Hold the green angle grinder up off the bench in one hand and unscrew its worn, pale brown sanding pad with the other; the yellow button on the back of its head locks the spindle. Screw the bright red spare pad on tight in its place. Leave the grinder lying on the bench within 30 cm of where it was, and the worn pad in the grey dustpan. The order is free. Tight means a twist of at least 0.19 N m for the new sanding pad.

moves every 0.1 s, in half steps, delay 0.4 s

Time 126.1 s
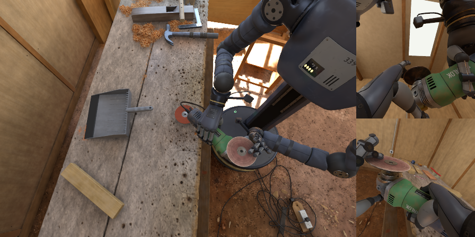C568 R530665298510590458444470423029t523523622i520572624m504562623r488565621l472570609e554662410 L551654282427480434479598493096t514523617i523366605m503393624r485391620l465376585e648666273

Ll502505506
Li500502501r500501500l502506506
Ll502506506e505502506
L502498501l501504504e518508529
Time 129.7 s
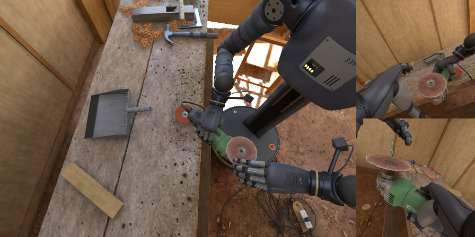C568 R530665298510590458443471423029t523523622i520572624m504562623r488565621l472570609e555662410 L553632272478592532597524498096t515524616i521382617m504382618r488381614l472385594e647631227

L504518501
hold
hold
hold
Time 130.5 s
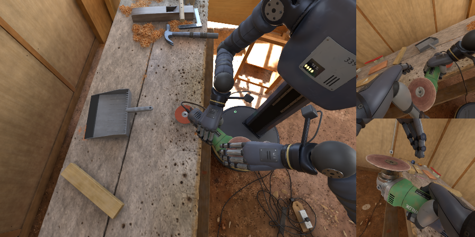C568 R530665298510590458443470423029t523523622i520572624m504562623r488565621l472570609e555662410 L548633281500597525600500499096t515524616i521382617m504382618r488381614l472385594e629628229

hold
L503506502494504501500
L503514502492508501500
L505524504489510501500
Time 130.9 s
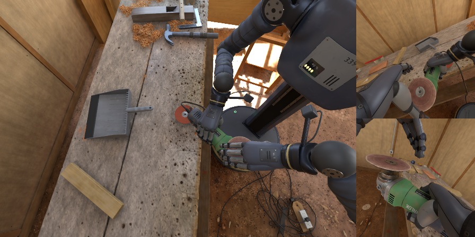C568 R530665299510590458443470423029t523523622i520572624m504562623r488565621l472570609e555662410 L548633281500597525600501499096t515524616i521382617m504382618r488381614l472385594e629628229

Rt498549476 L504532505486510502500
L504530505489508501500
L503526502494504501500
L502520501
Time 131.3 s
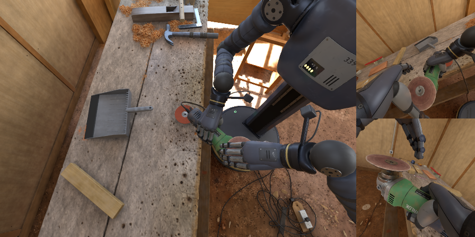C568 R530665299510590458443470423029t523523622i520572624m504562623r488565621l472570609e555662410 L548635281500598521600501495096t515524616i521382617m504382618r488381614l472385594e630629229

L502514501
L502506501
hold
hold
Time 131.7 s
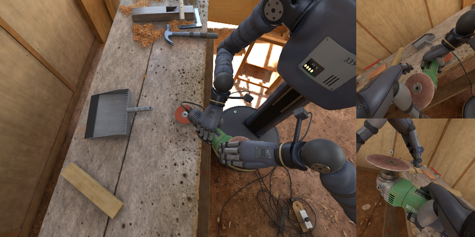C568 R530665299511590458443470423029t522523622i520572624m504562623r488565621l472570609e555662410 L548642281500599514600501491096t515524616i521382617m504382618r488381614l472385594e631631230

Lt500499501i500505503m500504503r500504503l500504503
Lt500496502m500505503r500505503l500505504
Lt500496502i500505503m500505503r500505503l500505504
Lt500496502i500505503m500505503r500505503l500505504
Li500504503m500504503r500504503l500505503
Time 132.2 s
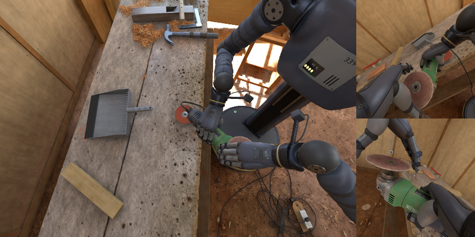C568 R530665299511590458443470423029t522523622i520572624m504562623r488565621l472570609e555662410 L548643281500599514600501491096t515524616i521382617m504382618r488381614l472385594e632631230

Lt500498502i500504503m500504503r500504503l500505503
Lt500498502i500506503m500505503r500505503l500505503
Lt500496503i500507503m500506502r499506502l500502502
Lt500494503i500507502m500506501r499507501
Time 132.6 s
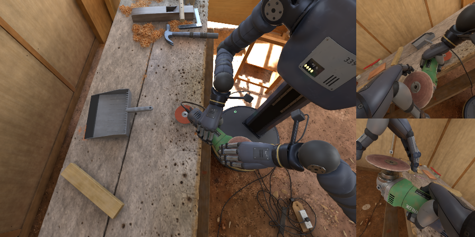C568 R530665299511590458443470423029t522523622i520572624m504562623r488565621l472570609e555662410 L548643281500599514600501491096t515520619i521389621m504388622r488388619l472391599e632631230

Lt500492503i500501500m500505500l500501501
Lt500492503m500505500r500504500l500502501
Lt500498501i500497499m500505500r500504500
Lm500505500r500504500
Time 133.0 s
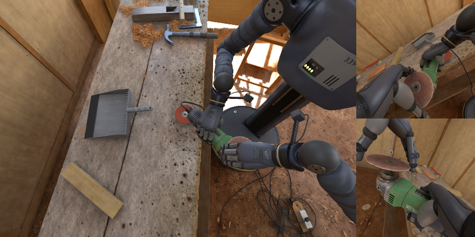C568 R530665299510590458443470423029t522523622i520572624m504562623r488565621l472570609e555662410 L548643281500599514600501491096t515517621i521394624m504394625r488394622l472396603e632631230

Lt500495501i500501500m500501500r500502500l500503502
Lt500486504i500506502m500502500
Lt500477505i500510503m500504501
Lt501476504i500511503m500507500
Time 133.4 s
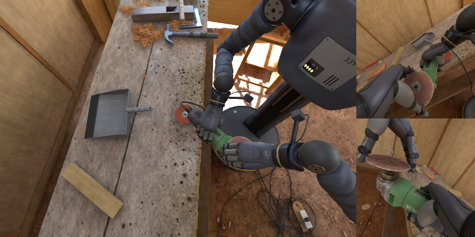C568 R530665299510590458443470423029t522523622i520572624m504562623r488565621l472570609e555662410 L548643281500599514600501491096t515513623i521392623m504399625r487400622l472398604e632631230

Rt501549475i501470490l501497500 Li499512503m500508500r500501500
Lt501478504
Lm500508501
hold
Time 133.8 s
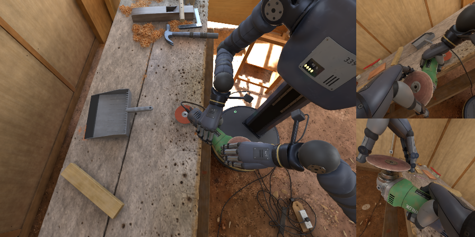C568 R530666299510590458443471423029t522523622i519572624m504562623r488565621l472570609e555662410 L548643281501599514600501491096t514510624i521394624m504399625r487401622l472401605e632631230

hold
L502500501499496502500
L502498501499490502500
L502496504500486500500
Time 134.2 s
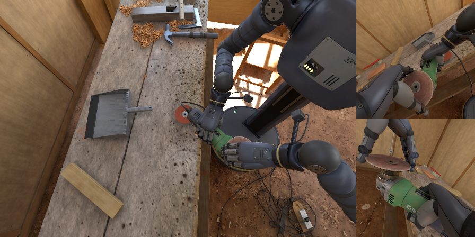C568 R530666299510590458443471423029t523523622i521573624m504562623r488565621l472570609e555662410 L548643281501599514600501491096t515510624i521395624m504400625r487402622l472401605e632631230

L500494503502486501500
L502492501502486501500t499477504m501507500
L502490501499486502500
R502490504500498500500 L502488501499490502500
L502488501500494500500
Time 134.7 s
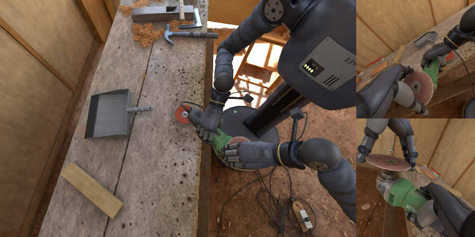C568 R530665299510590458443471423029t523523622i521573625m504562623r488565621l472570609e555662410 L548643281500599514600501498096t515510624i521395624m503400625r487402622l472401605e631631230

L503488502
L503486502
L502488501
L502494501
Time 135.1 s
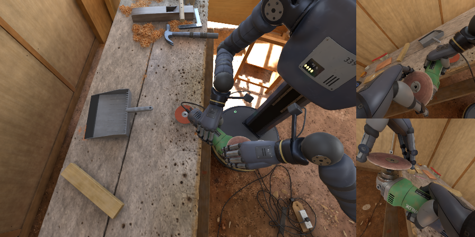C568 R530665299511590458443471423029t523523622i521573625m504562623r488565621l472570609e554662410 L548641281498599514600501507096t514509624i521394624m504400625r487402622l472401605e629631231

hold
hold
R488504516500502500500 L502492501
R472518534500504500500 L502488501t501479504m501508501
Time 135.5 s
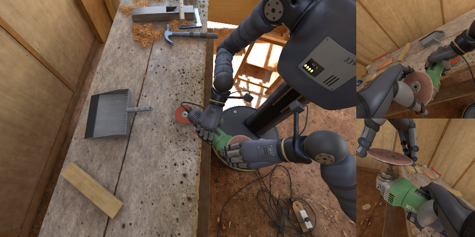C568 R530665299511590458444470423029t523523622i521573625m504562623r488565621l472570609e554662410 L548639281498599515600501507096t514509624i521394624m504400625r487402622l472401605e628630230

R447518560498508499500 L503486502
R429508579498514499500 L503488502
R420498588500518500500
R420490585500520500500 L500498503
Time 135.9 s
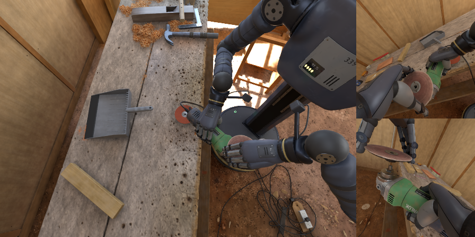C568 R527668302510590458442471424029t524523622i521573625m504562623r488565621l472570609e555661414 L548638281498599514600501507096t514510624i521394624m504400625r487402622l472401605e627630230

R420482582500526500500 L486504509
R418480581500532500500 L465512516
R416478580500534500500 L441526528500502500500
R415478578500536500500 L421540538500504500500
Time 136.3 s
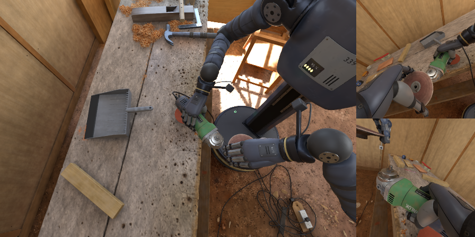C568 R511671319505590457433471432029t524524622i521573625m504562623r488565621l472570609e554652430 L548637281498599514600501507096t514510624i521394624m504400625r487402622l472401605e627629230

R415478578502538501500 L409550544501504498500
R418478578502538501500 L403558544503504500500
R418476578502538501500 L403564544502504501500
R419474576502536501500 L407566542502504501500
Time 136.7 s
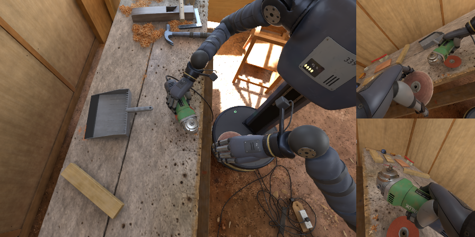C568 R492668336494590456417471452029t524524622i521573625m504562623r488565621l472569609e558649436 L536642287499599515600500506096t514510624i521394624m504400625r487402622l472401605e617631236

R424474570500532503500t497548476i499469489l501500500 L411572540502504501500
R433478562500528503500 L415578538502504501500
R448480551502522501500 L424588537500504500500e455504559
R464480538502514501500 L434592533e456488544
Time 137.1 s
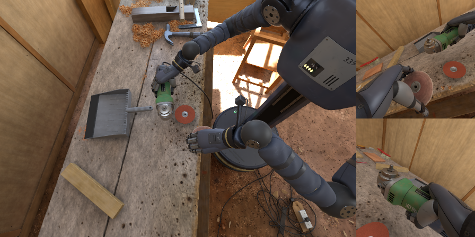C568 R474666353482590460407472478028t525524621i521573625m504562623r488565621l472568609e560651434 L515656297501599516600499503096t514510624i521394624m504400625r487402622l472401605e603635248

R483482519l499499500 L456590522502502501500e466478522
R498484506504496501500 L476582509e476476509
L492562501e485482503
Rt494546477l500501500 L497540500e492488501
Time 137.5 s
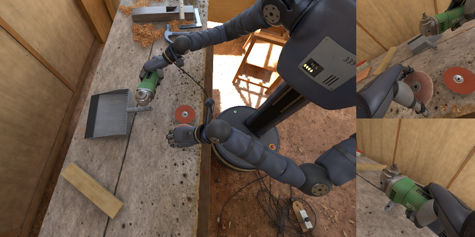C568 R461664364474589464404472498027t526526621i518574624m504561623r488565621l473569609e558653430 L498675305503599517600497500096t514510624i521394624m504400625r487402622l472401605e593634260

L501520498e496494499
hold
L503498500
hold
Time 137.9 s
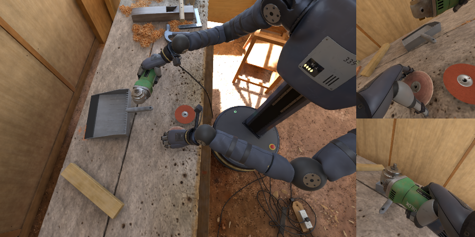C568 R461664365474590465404472499027t526526621i518574624m504562623r488565621l472568609e558653430 L494689306503598518600497499096t514510624i521394624m504400625r487402622l472401605e589630262

Rt493546477i502467489 Lt502480504
hold
hold
hold
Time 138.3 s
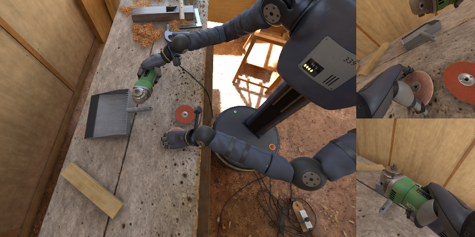C568 R460664365474590465404472499027t525526621i518574624m504562623r488565621l472569609e557653430 L493690306502598518600498499096t514510624i521394624m504400625r487402622l472401605e589630262

Rl500498500
L503502500
L503506500t499480503e497494498
Rt494546477l500501500 L503506500e495490496
L503504500e495490496
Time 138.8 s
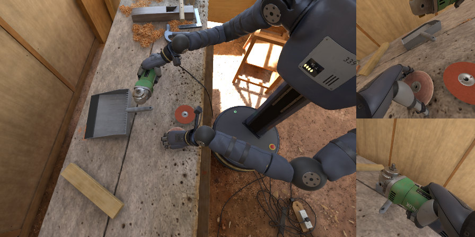C568 R460664365474590465404472499027t524526621i520574624m504562623r488565621l472569609e557653430 L493690307502598518600498499096t516510624i521395624m504400626r487402622l472401605e589630262

L503504500e498494499
Rl501498500 L502504501
L502504501
L504506501
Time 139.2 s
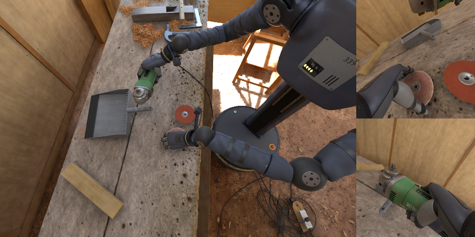C568 R460664365474590465404472499027t524526622i520574624m504562623r488565621l472569609e557653430 L494692306503598518600498499096t515509624i521395624m504400626r487402622l472401605e588629262

L504508501
R503486502498500499500 L503498500500500500500
Rt494546477l499500500
hold
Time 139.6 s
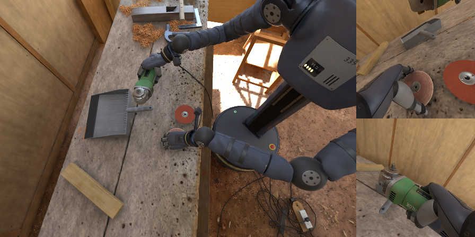C568 R461664365474590465404471499027t524526622i520574624m504562623r488565621l473569609e558653430 L493693306502598518600499499096t515509624i521395624m504400625r487402622l472401605e588629262

hold
hold
hold
Lt500486503i499509503m501507501
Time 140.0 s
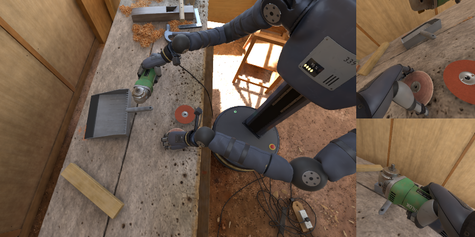C568 R460664365473589464404472502028t523526622i520574624m504562623r488565621l472570609e558653429 L493693306501598518600499499096t515509624i521395624m504400625r487402622l472401605e588629262

L504498501t500495501i500503501m500502500
Lt500501500i500500499m500499500r500499500l500499500
Lt500501500i500498499m500498500r500497500l500498499
Lt500502500i500496498m500496500r500496500l500497499
Lt500502499i500495497m500495500r500495500l500496498
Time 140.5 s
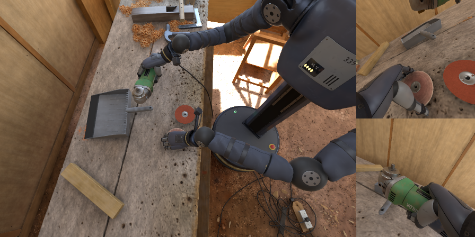C568 R461664365473590464404472502028t523526622i520574624m504562623r488565621l472570609e558653429 L493693306501598518600499499096t515510624i521394624m504400626r487402622l472401605e588629262

Lt500512493i500488492m500485493r500484494l501491494
Lt500511494i500491494m500484492
Lt500507495i500495497m500489494l501494496
Lt501501499i500502502m500498499
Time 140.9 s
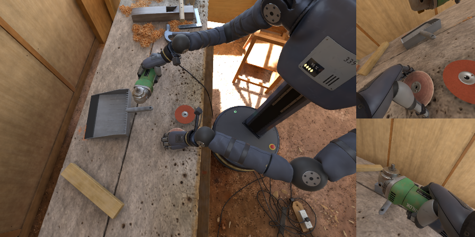C568 R461664365473590464404472502028t523526622i520574624m504562623r488565621l472570609e558653429 L494693307502598518600499499096t515512623i521391622m504397625r487399622l472399604e588629262

Ll499496497
Ll499495496
hold
Lt499500500l499496497
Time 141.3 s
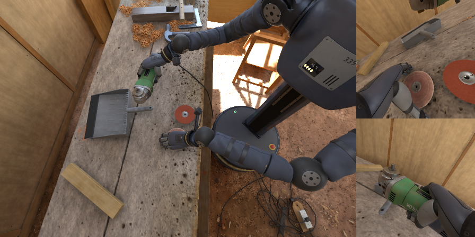C568 R460664365473590464404472502028t523526622i520574624m504562623r488565621l472570609e558653429 L494693307502598518600498499096t515522617i521383617m504382618r487384616l473392600e588629262

Ll499496497
hold
hold
L503478500
L505456506
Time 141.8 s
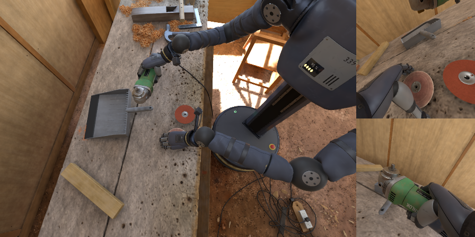C568 R460664365473590464404472502028t523526622i520574624m504562623r488565621l472570609e558653429 L493693306502598518600498499096t515521618i521385619m504384619r487384616l473389598e588629262

L513442530500502500500
L521444559497506500500
L527464583496508502500
R504488501i500468490m501491496l500498500 L530488599496508502500e484502531
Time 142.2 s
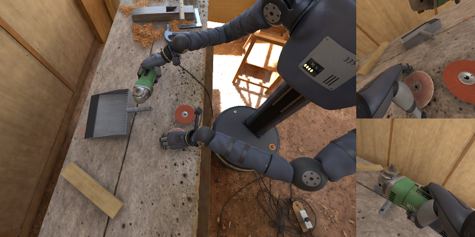C568 R460664365473590464404472502028t523526622i520574624m504562623r488565621l472570609e558653429 L493690307502598518600498499096t515521618i521385619m504384619r487384616l472387596e588627260

L531502597497508500500
L528504585497508500500
Ri503467489m500491495 L523514563499506502500
L515520539
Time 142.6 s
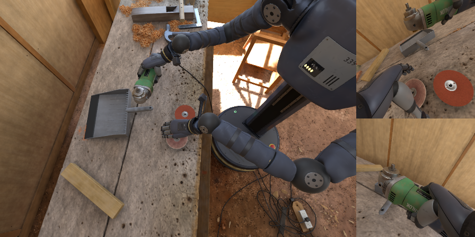C568 R461664365473590464404472502028t523526622i520574624m504562623r488565621l472570609e558653429 L498681320502599516600499495096t515521618i521385619m504384619r487384616l472386596e585626263

L508516516
Ri499468490
hold
hold
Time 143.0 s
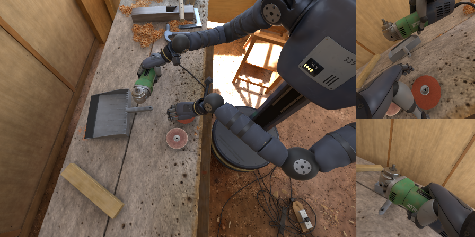C568 R460664365474590464404472502028t522526622i520574624m504562623r488565621l471569609e558653429 L503684337502599514600500490096t515521618i521385619m504384619r487384616l472386596e584629270

hold
hold
hold
hold
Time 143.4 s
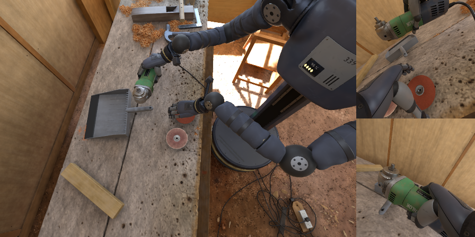C568 R461664365473590464404472502027t522526622i520574624m503562623r488565621l472569609e558653429 L503685338502599514600500490096t515521618i521385619m504384619r487384616l472386596e584630271

L504508498
L504520498
L503528500
L502528501
L503522500
L503516500
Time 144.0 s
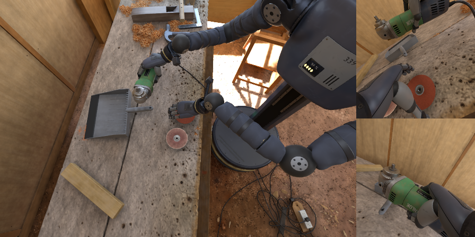C568 R461664365473590464404472502027t522526622i520574624m503562623r488565621l471569609e558653429 L503687337502599514600500490096t515521618i521385619m504384619r487384616l472386596e585631271

L503506500499502502500
L503500500
hold
hold
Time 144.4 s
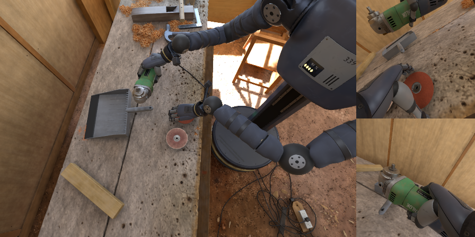C568 R460664365473590464404472502027t522526622i520574624m503562623r488565621l471569609e558653429 L503693338502599514600500490096t515521618i521385619m504384619r487384616l472386596e585633273

Lt500495503i500505503m500505503r500505503l500505504
hold
Li500505503m500505503r500505503
Lt500495503i500505503m500505503r500505503l500508505
Li500505503m500505503r500505503
Lt500496502i500506502m500505502r500505502
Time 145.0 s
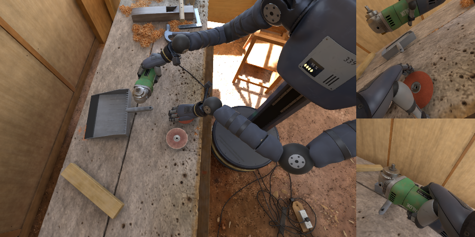C568 R460664365473590464404472502027t522526622i520574624m503562623r488565621l471569609e558653429 L503693337501599514599500489096t515520619i521387620m504386621r487386617l472389597e585633273

Lt500494502i500506502m500505501r500505501l500501501
Lt501498501i500499500m500505501r500505500
Lm500506500r500505500
Lm500505500r500505500l500501501
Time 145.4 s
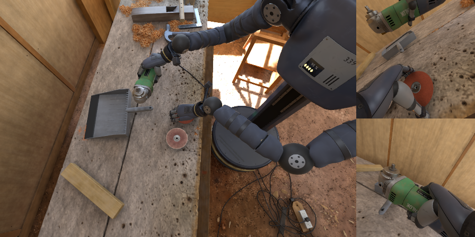C568 R461664365473590464404472502027t522526622i520574624m503562623r488565621l471569609e558653429 L503693337501599514599500490096t515514622i521393624m504392625r487392621l472397603e585633273

Lm500499500r500503500l500503502
Lt500490503i500505502m500500501r500501500
Lt500481505i499509503m500503501
Lt500476504i499513503m500507500
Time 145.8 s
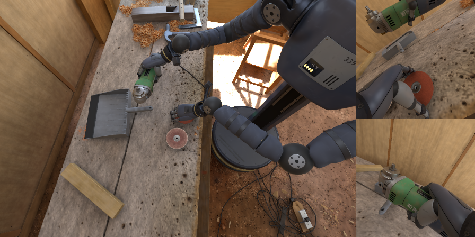C568 R461664365473590464404472502027t522526622i520574624m503562623r488565621l471569609e558653429 L503693337502599514599500489096t515513623i521392623m504398625r487398621l472397603e585633273

hold
Lt500478504i499514504m500508500r500502500l500501501
hold
hold
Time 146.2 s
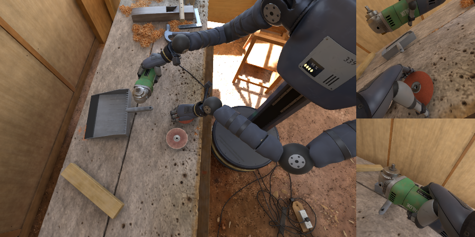C568 R461664365473590464404472502027t522526622i520574624m503562623r488565621l471569609e558653429 L503693338501599514599500489096t515510624i521393624m504398626r487400621l472401605e585633273

L503496500
L503492500
L503486500e495490494
L503476500
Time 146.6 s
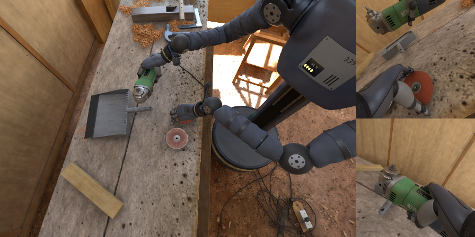C568 R461664365473590464404472502027t522526622i520574624m503562623r488565621l471569609e558653429 L503693338501599514599500489096t515510624i521393624m503398625r487402621l472403606e585633273

L504460498
L507444498t499477504m501507501
L513420487
L522402474e499460452
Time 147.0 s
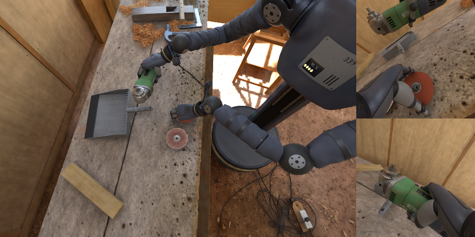C568 R460664365474590464404472502027t522526622i520574624m503562623r488565621l471569609e558653429 L503691337501599513599500490096t515510624i521394624m503399625r487402621l472403606e585631272

L537402455e510456434
R508488496502492501500 L551410440501500498500e526462424
R521490486502486501500 L557420428e536468420
R539492472503480502500 L562426422e545466418
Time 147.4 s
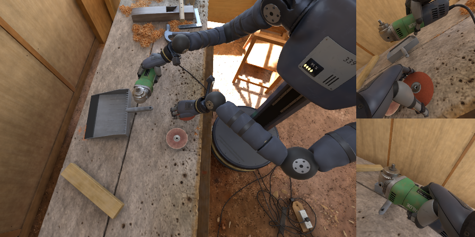C568 R460664365474590464404472502027t522526622i520574624m503562623r488565621l471569609e558653429 L504680336501599513599500490096t514510624i521394624m503399626r487402621l472403606e584628268

R561494453503472502500 L565430421
R579498437503464500500 L566430420t501478504
R591502426502460501500 L568432418
R596504424502458501500t499546477m501492496l501496500 L566436417500500497500
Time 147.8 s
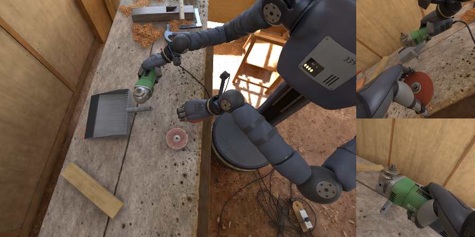C568 R463664363475589463404472498027t521526622i520574624m503562623r488565621l471569609e559653430 L514659322501599514599500490096t514510624i521394624m503399626r487402621l472403606e591618247

R597504423500458500500 L569444417
R596502424500460500500e492492507 L573452417e588466441
R595502422500460500500e487496500 L571468423e592474449
R595502422500460500500e482500491 L565482431e588484461
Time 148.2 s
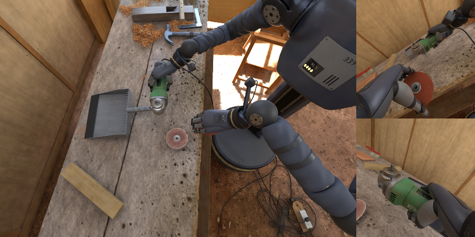C568 R479666349483590460408471474027t520526622i520574624m503562623r488565621l471571609e562652433 L528644304502599514599500490096t514510624i521394624m503399626r487402621l472403606e605611232

R595500422498462499500e481508483 L552492449
R594498420498464499500e482516471 L536496467
R592492419498470499500e487526455 L519498485
R589486420498476499500e494532442 Lt502478504
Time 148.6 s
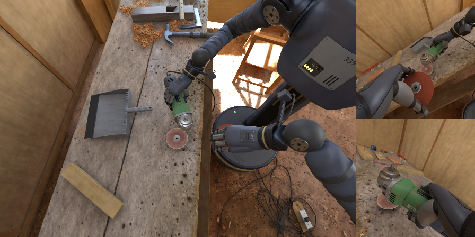C568 R499669332495591458420471448027t520526622i520574624m503562623r488565621l471570609e560652432 L542636287502599514600499490096t514510624i521394624m503399626r487402621l472403606e624606221

R580482428498482499500e499534439 L503500500
R566478440498486499500e502530441
R548478456498490499500t500546477l501497500e502522454
R532478471e500512467
